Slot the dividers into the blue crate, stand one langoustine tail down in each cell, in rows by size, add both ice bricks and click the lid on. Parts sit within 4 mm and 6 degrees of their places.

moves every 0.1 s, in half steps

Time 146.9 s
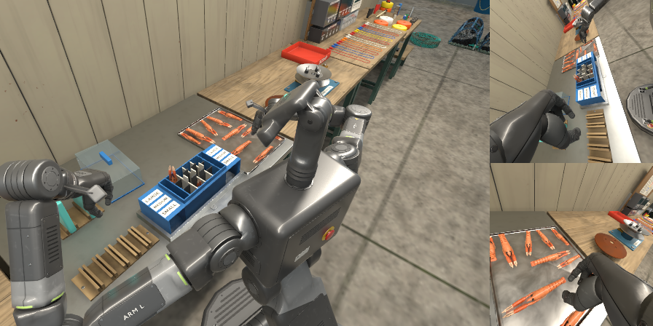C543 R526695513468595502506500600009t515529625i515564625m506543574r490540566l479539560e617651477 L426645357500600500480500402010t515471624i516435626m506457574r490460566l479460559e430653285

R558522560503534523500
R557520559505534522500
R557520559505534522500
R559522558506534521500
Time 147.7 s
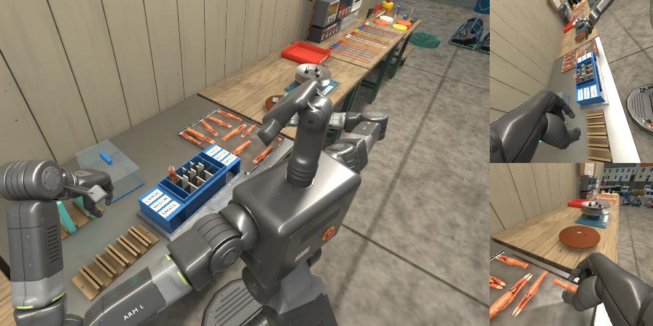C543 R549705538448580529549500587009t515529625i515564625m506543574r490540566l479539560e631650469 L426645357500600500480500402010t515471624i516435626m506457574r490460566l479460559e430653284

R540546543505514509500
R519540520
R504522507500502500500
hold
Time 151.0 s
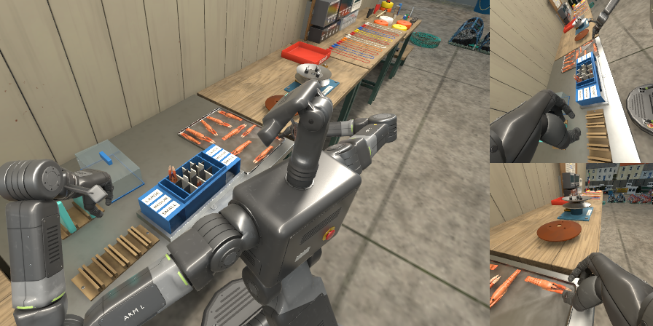C543 R563717533450579536559500581009t515529625i515564625m506543574r490540566l479539560e637650464 L426645357500600500480500402010t515471624i516435626m506457574r490460566l479460559e430653284

R499544503
R498528501
hold
hold
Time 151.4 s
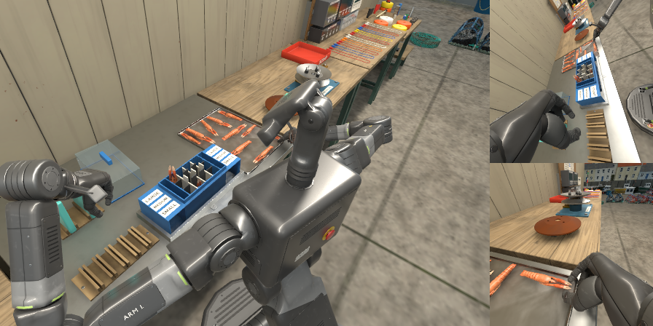C543 R563723534451579537560500580008t515529625i516562625m506543574r490540566l479539560e635652465 L426645357500600500480500402010t515471624i516435626m506457574r490460566l479460559e430653284

hold
Rt500503500i499500501
Rt500506500i500497501
Ri500496500
Rt500506500i501494500
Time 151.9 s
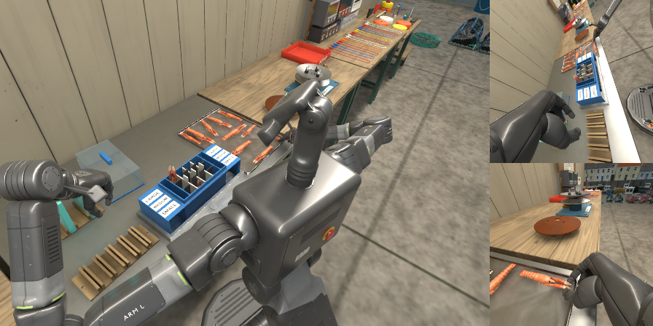C543 R563723534451579537560500580003t516533625i516560626m506543574r491540566l479539560e635652465 L426645357500600500480500402010t515471624i516435626m506457574r490460566l479460559e430653284

hold
Rt500505498i501495498l500500499
R499500503t500507497i501494497m500500497r500500497l500500497
R496490505495500494500t500506498i501495498
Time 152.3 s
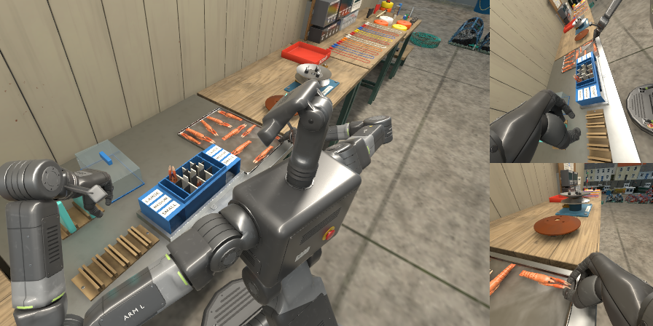C543 R563723534451579537560500580001t516534624i516558625m506543573r491540564l479539558e635652465 L426645357500600500480500402010t515471624i516435626m506457574r490460566l479460559e430653284

R492478506488500486500t500505499m500500497
R486462512484500477500t500504499m500500497r499501498l500501498e480490519
R484456513478500471500e469492527
R482450514476500467500i500496499m500500498r500501498e461502529
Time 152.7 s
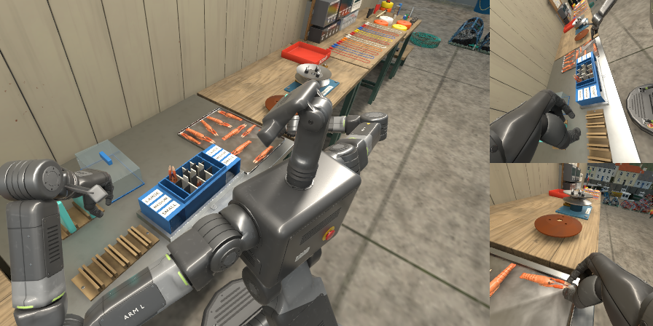C543 R561716535466590526560500580002t515534625i516558626m506544569r490541562l478540555e631651468 L426645357499600500480500402010t515471624i516435626m506457574r490460566l479460559e430653285

R482454514474500466500e456504532
R482456514475500468500e447504534
R482458514475500468500
R484458513476500467500
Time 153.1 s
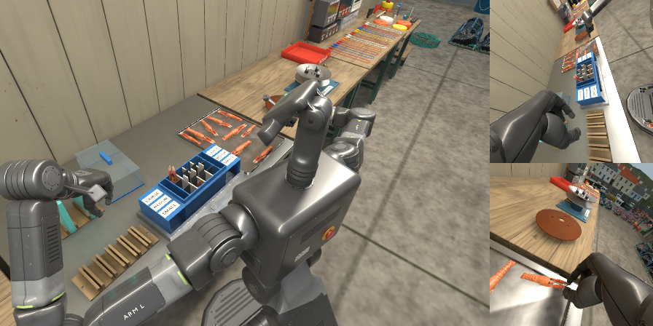C543 R559707537488599509560500580002t515534625i516559626m507544569r490541561l478540555e621652475 L426645357499600500480500402010t515471624i516435626m506457574r490460566l479460559e430653284

R486462512476498465500
R486464512476498465500
R485466510476500467500
R485468510476500467500
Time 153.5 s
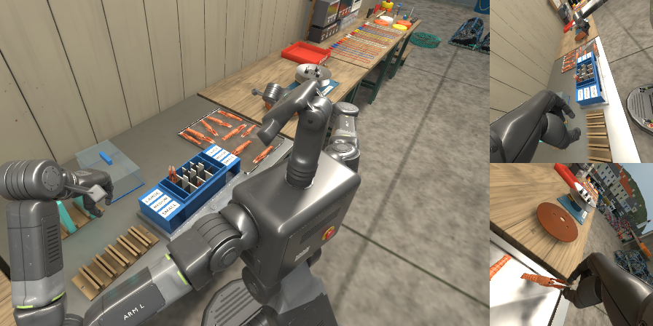C543 R557700539511599492560500580002t515534625i516559626m507544569r490541561l478540555e607651482 L426645357500600500480500402010t515471624i516435626m506457574r490460566l479460559e430653284

R486468512475500468500
R488468511475500468500
R487466509476500467500
R486464507476500467500e413470511
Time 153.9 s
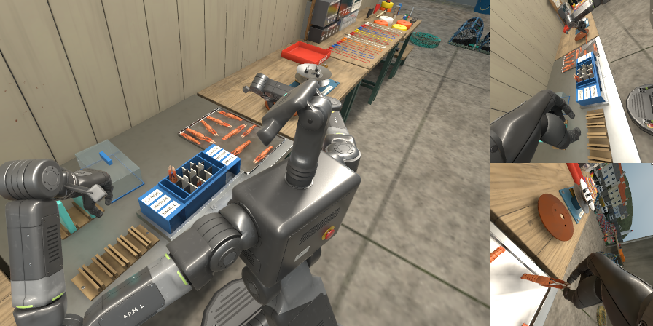C543 R555693540533591474560501580002t515534625i516559626m507544569r490541561l478540555e590648485 L426645357500600500480500402010t515471624i516435626m506457574r490460566l479460559e430653284

R481460503476498467500e410452508
R470452486480496470500e417426500
R459446467485492474500e431416492
R450450447489482483500e460418491
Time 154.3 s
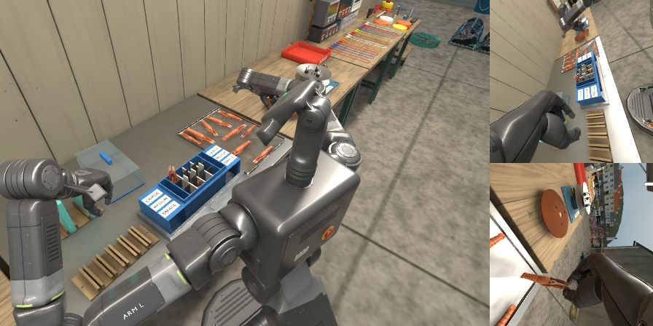C543 R548683536551578465556500583002t515534624i516559626m507544569r490541561l478540555e573635486 L426645358500600500480500402010t515471624i516435626m506457574r490460566l479460559e430653284

R448468428493470490500e490432489
R450474424497462495500e506438490
R456484431498460496500e503442487
R457482437499460498500e499442485
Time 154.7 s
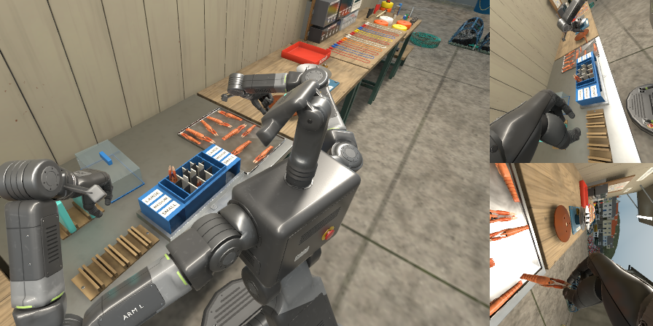C543 R538678522562575479533500595002t515534624i516559626m507544569r490541561l478540555e572622483 L426645357500600500480500402010t515471624i516435626m506457574r490460566l479460559e430653284

R457484439499460498500e498458487
R457482439499460498500m500500499e500472491
R459482438496460497500e498476492
R459482438498460496500e492470488
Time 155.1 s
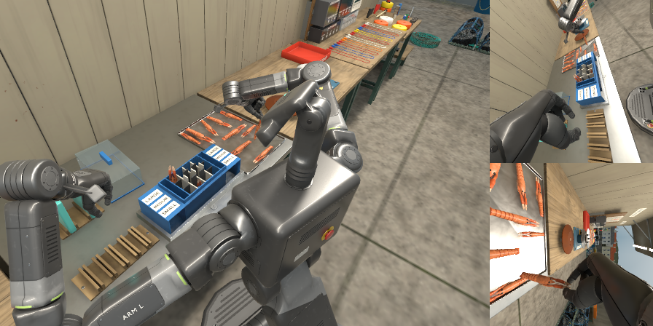C543 R530675509568574497504500600002t515534624i516559626m507544568r490541561l478540555e571615481 L426645357500600500480500402010t515471624i516435626m506457574r490460566l479460559e430653285

R459482438499460498500e482460482
R459482438499460498500e481460480
R459480438499460498500e482466482
R459484438499460498500e481476485
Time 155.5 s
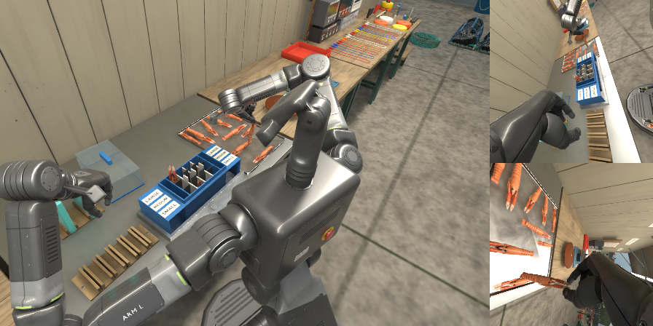C543 R521671497567572517475500597002t515534624i516559626m507544568r490541561l478540555e568607478 L426645357500600500480500402010t515471624i516435626m506457574r490460566l479460559e430653285

R461482437501460497500e481476485
R462482439501460497500e481478485
R461482437501460497500e480476483
R462484439501460497500
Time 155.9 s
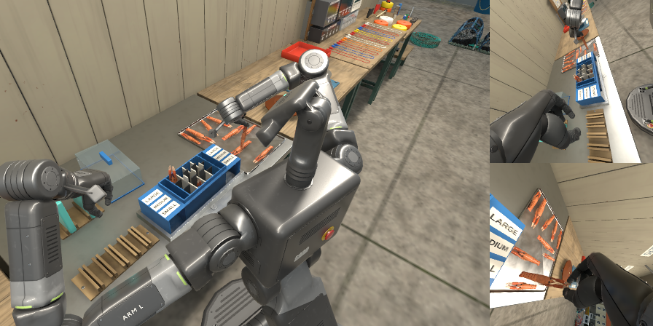C543 R512668485561571536449500586002t515534624i516559626m507544568r490541561l478540555e564602474 L426645357500600500480500402010t515471624i516435626m506457574r490460566l479460559e430653285

R462482439501460497500
R463482440501460497500
R462482439502460499500
R463482440500460500500
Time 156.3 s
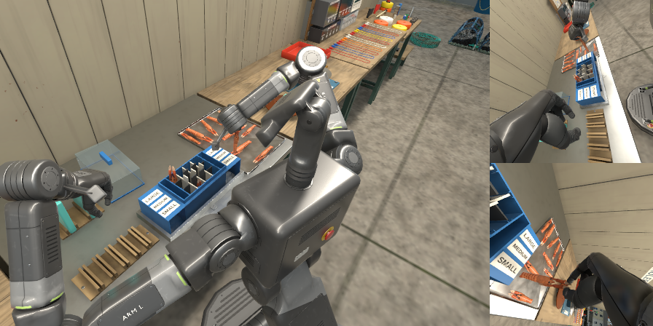C543 R503664473549569553426500568002t515534624i516559626m507544568r490541561l478540555e559599471 L426645357500600500480500402010t515471624i516435626m506457574r490460566l479460559e430653285

R465482439502460499500
R466482441502460499500e483478480
R465482439502460499500
R464482442502460499500
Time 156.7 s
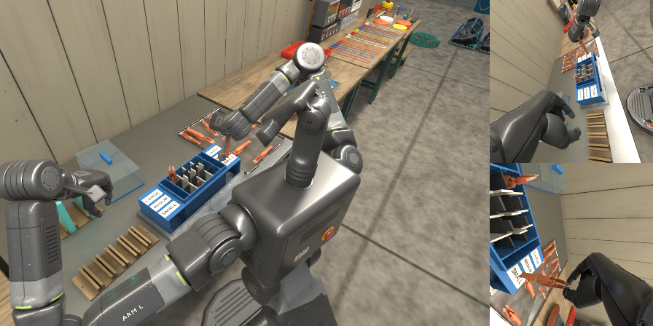C543 R495660460532568566410500544002t515534624i516559626m507544568r490541561l478540555e556595467 L426645357500600500480500402010t515471624i516435626m506457574r490460566l479460559e430653284

R464484442502458499500
R466484441502458499500
R466482443502460499500
R466482443502460499500
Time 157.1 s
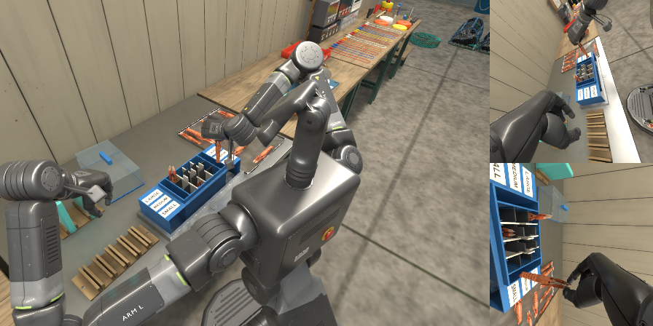C543 R487657449512566574401500516002t515534624i516559626m507544568r490541561l478540555e553593465 L426645357500600500480500402010t515471624i516435626m506457574r490460566l479460559e430653284

R465482444503460501500
R464482442503460501500
R465482444503460501500
R465482444503460501500
